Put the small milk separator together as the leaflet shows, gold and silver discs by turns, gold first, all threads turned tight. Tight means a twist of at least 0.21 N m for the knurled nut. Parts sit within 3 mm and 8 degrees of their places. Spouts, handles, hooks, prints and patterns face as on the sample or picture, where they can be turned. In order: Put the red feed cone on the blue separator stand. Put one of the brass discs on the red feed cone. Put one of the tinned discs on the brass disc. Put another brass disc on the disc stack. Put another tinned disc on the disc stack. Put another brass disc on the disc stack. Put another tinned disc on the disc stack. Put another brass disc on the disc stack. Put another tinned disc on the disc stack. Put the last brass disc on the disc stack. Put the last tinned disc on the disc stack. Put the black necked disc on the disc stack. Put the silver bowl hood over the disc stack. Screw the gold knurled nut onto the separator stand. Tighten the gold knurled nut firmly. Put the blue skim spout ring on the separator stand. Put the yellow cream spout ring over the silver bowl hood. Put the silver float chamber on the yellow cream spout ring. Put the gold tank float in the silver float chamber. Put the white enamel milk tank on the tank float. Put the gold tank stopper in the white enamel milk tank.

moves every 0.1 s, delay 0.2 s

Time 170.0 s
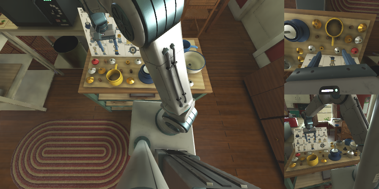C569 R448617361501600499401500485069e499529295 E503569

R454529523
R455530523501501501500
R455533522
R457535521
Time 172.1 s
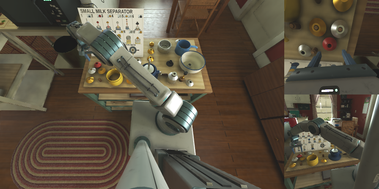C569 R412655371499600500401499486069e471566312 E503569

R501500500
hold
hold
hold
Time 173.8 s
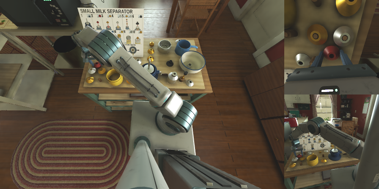C569 R413664369500600500401500487054e470568312 E503569

R500499500500500500495
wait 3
R505485499e502489494
R512471498
R523461495
R534462493
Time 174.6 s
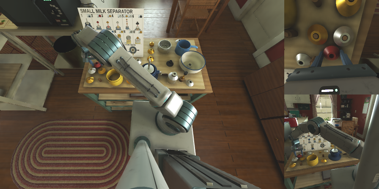C569 R415660368500600500401500487054e472563310 E503569

R542464491
R546467490
R547470490
R548472490
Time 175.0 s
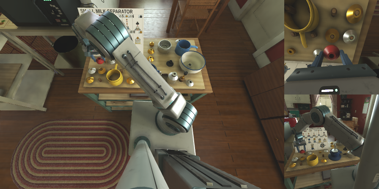C569 R429645365499600500401499487054e483545304 E503569

R549474489
R550476489
R550477490
R550478490
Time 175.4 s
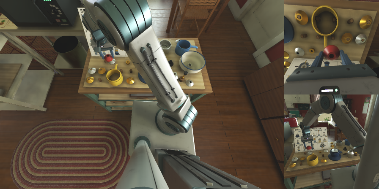C569 R449633361499600501401499487054e497531298 E503569

R551479489499499499500
R551480489
R551480489
R551482489500500500500
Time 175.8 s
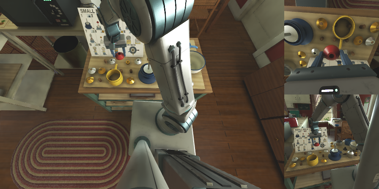C569 R472624356500600500401500486054e512521290 E503569

R552483489
R552485489
R553488489
R551492489
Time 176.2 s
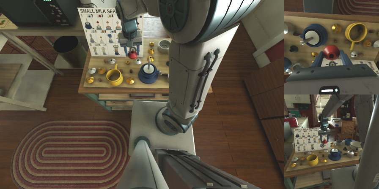C569 R494616352500600500401500486054e526516281 E503569

R541499491
R528505494
R513505497
R505502499
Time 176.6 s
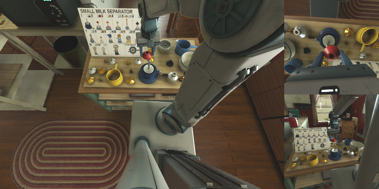C569 R511616348500600500401500486054e534513275 E503569

hold
hold
hold
R498507498
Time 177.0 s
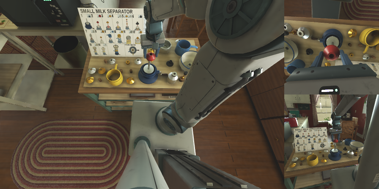C569 R513616348500600500401500486054e534513274 E503569

R497515496
R497524496
R499530498
R500537500
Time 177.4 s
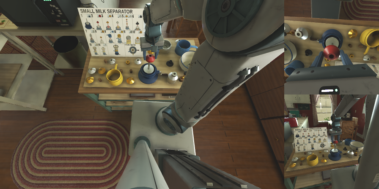C569 R512624347500600500401500486054e532514277 E503569

R500540500e479508523
R500535500
R500525500500500500500
R501514499
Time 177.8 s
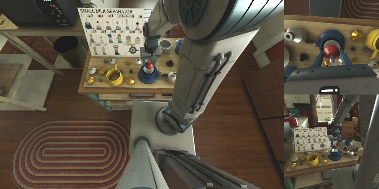C569 R512637347500600500401500486054e525517285 E503569

R500506500500500500513
R500502500
hold
hold
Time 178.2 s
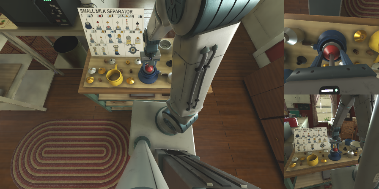C569 R512642347500600500401500486067e523518288 E503569

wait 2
R500483500
R499466500
R497452498500499500500
R494449497
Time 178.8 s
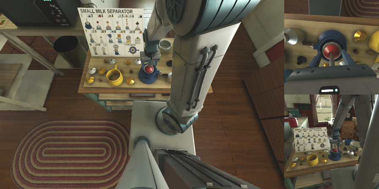C569 R512635347500600500401500486067e526516284 E503569

R486451495500498500500
R477461492500497500500
R467484488500497500500
R460509485499497500503
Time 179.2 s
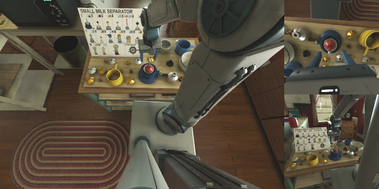C569 R507617345500600500401500484067e534513273 E503569

R460529485499497500500
R465540487500497500500
R470546488500497500500
R474549489500497501500
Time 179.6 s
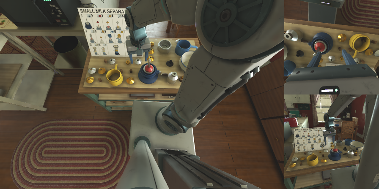C569 R492622339500600500402500480070e527515277 E503569

R478552492500497501500
R483552493500497500500
R489544496500497500500
R494534497e477513516
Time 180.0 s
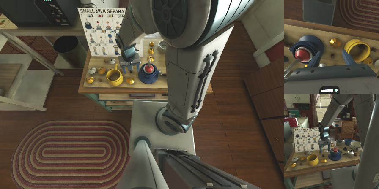C569 R482643335500600500403500476070e513520287 E503569

R498518499
R500506500
hold
hold
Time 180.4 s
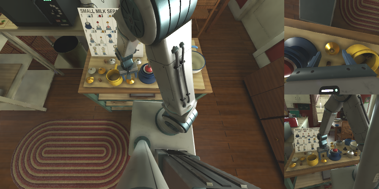C569 R479655334500600499403500474070e507524292 E503569

hold
R499508498
R499515497
R499518498
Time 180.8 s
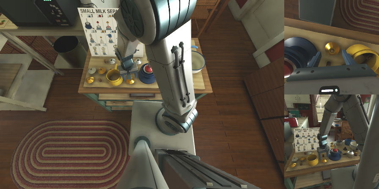C569 R479655334500600500403500474070e506524292 E503569

R500515499
R501510500
R501505500
hold
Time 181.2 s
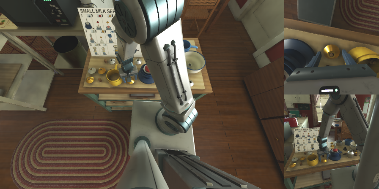C569 R479662333500600500403500474070e503527296 E503569

hold
R500500500500500500482
hold
hold
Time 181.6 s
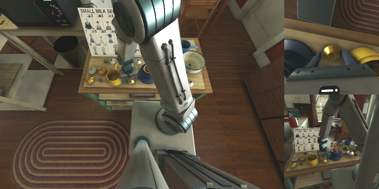C569 R479663334500600500403500474068e503527296 E503569

hold
hold
R500500500500500500496
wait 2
R500485500
R500468500
R503454501
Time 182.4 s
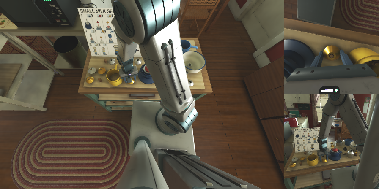C569 R479659333500600500403500474055e504527295 E503569

R507449502500501500500
R511448505500502500500
R516449506500503500500
R522452509500504500500
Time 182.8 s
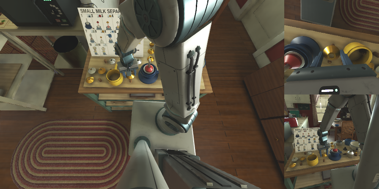C569 R481640335500600500403500475055e516518283 E503569

R527455511500504500500
R533460513500503500500
R538466516500503499500
R543476518500503499500
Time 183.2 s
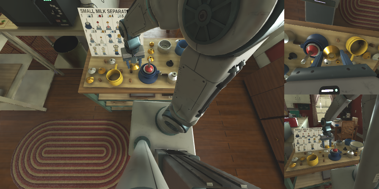C569 R492621339499600500402499480055e529514275 E503569

R544487517499503500500
R534501513499502500500
R521512509
R509512504501501499500
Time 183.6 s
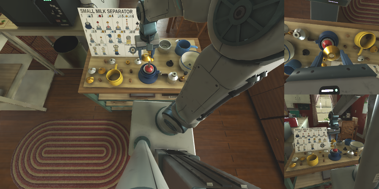C569 R510616346499600499401499484055e534513273 E503569

hold
hold
R500500500
hold
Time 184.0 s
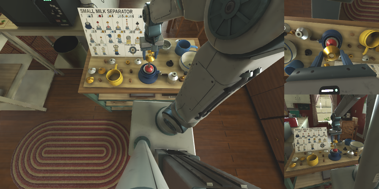C569 R511618347500600500401500485055e534513274 E503569

hold
hold
R500510500
R500520501
R500525501
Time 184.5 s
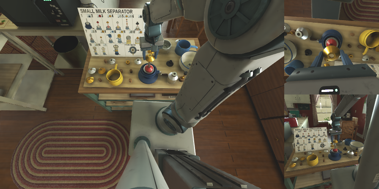C569 R512619347500600500401500485055e533514275 E503569

R500525500
R500530499
R500535500
R500532500e482508519
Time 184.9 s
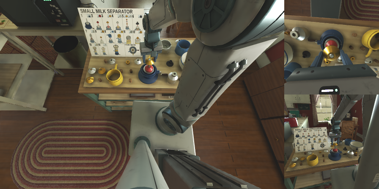C569 R512629347500600500401500485055e528515281 E503569

R500523500
R500513499
R501506500499500500514
hold
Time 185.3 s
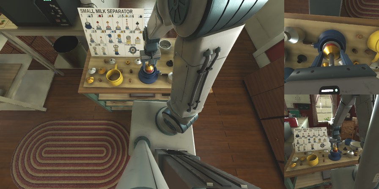C569 R512641347500600500401500485055e523518288 E503569

hold
hold
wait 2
R499489501
R498480504
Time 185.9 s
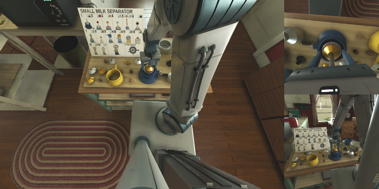C569 R512642347500600499401500485069e523518288 E503569

R492482514
R485493525
R479506535500499500500
R478514539
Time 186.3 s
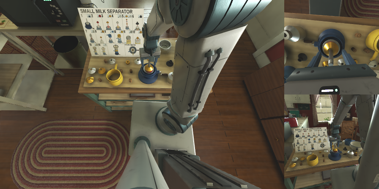C569 R509635351500600500401500485069e522518289 E503569

R478520539
R478524538
R480528535
R481530532
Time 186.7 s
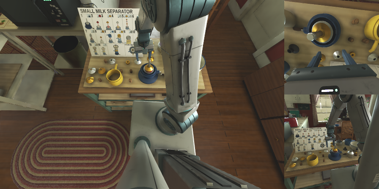C569 R500642366500600499401500484069e512527303 E503569

R486527524501499500500
R491522515
R497513507
hold
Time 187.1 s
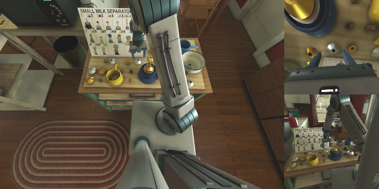C569 R493653378500600499401500483069e506537314 E503569

hold
hold
hold
R498510499
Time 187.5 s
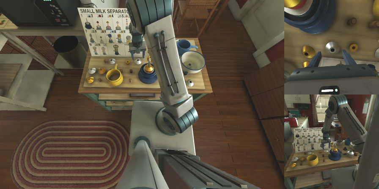C569 R493656379500600500401500483069e506537315 E503569

R497519498
R497522498
R499518499
R500512499
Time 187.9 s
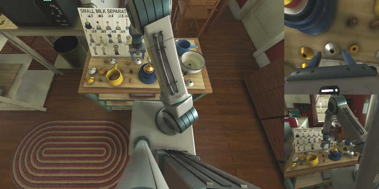C569 R492661379500600500401500483069e504540318 E503569

R500506499
R500502499
hold
hold
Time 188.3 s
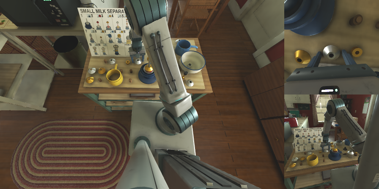C569 R492665379500600500401500483069e504542319 E503569

R500501500500500500483
hold
hold
hold
hold
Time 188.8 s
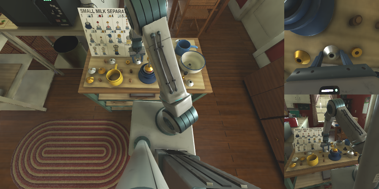C569 R492665379499600500401499483056e504542319 E503569

R501500500500500500496
hold
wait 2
R500486500
R501469499e502485484
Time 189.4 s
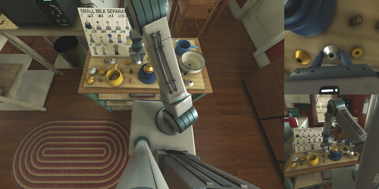C569 R492665379499600500401499483056e504542319 E503569

R503455495
R505450492
R508448488
R510449484499501500500
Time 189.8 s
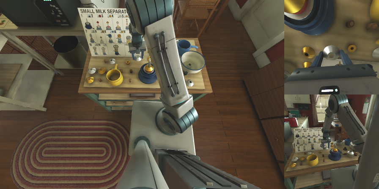C569 R493649377499600500401499483056e507533310 E503569

R513453479
R516456474
R520460469500501499500
R521465465
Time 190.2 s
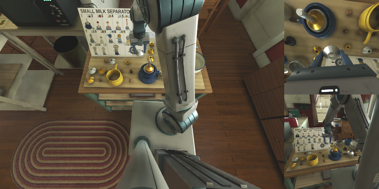C569 R498629368499600500401499484056e516522296 E503569

R523473462
R525481461
R521494467
R514504477
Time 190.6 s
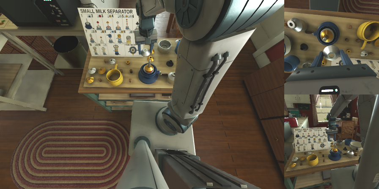C569 R509616351500600500401500484056e529515279 E503569

R507506489499500500500
R502503496
hold
hold
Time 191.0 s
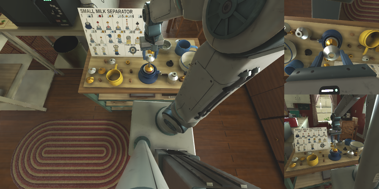C569 R512618347500600500401500484056e533514275 E503569

hold
hold
R500510500
R501519500
R501524500
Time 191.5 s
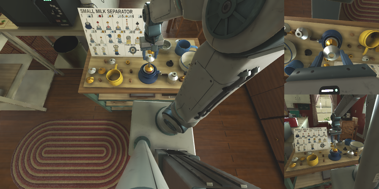C569 R511618347500600500401500484056e533514275 E503569

R500523500
R500529500
R500534500
R500531500
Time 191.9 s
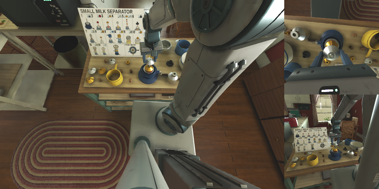C569 R512628347500600500401500484056e528515281 E503569

R500523500
R500513500
R500506500501500500513
hold
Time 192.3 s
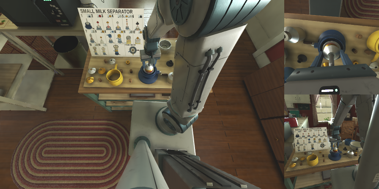C569 R512640347500600500401500485056e524518288 E503569

R500500500500500500500
hold
hold
hold
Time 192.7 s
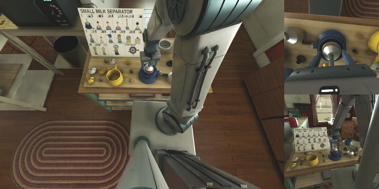C569 R512641347500600500401500485069e523518288 E503569

R501489501
R501480504
R503482516
R505493530
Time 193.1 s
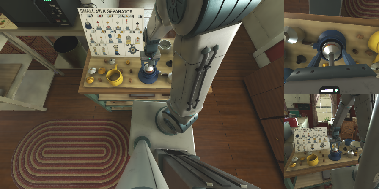C569 R512638347500600500401500485069e525517285 E503569

R506506541e483513530
R507515545500501500500
R506521545
R507525544
